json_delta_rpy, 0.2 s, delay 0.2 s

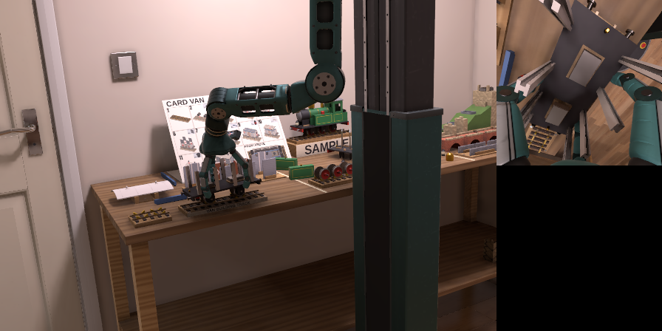R 282 -218 63, -6 0 -100, -3 100 0, 113, tips 0 -68 153, 54 31 154, -55 32 153. Base. Camera 706 1045 436, -36 -90 -24, -92 38 -7

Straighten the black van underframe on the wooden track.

{"arm": {"position": {"x": -0.6, "y": 0.0, "z": 2.7}, "rotation": {"roll": 0.2, "pitch": -1.5, "yaw": 0.2}, "grip": 0.66}}
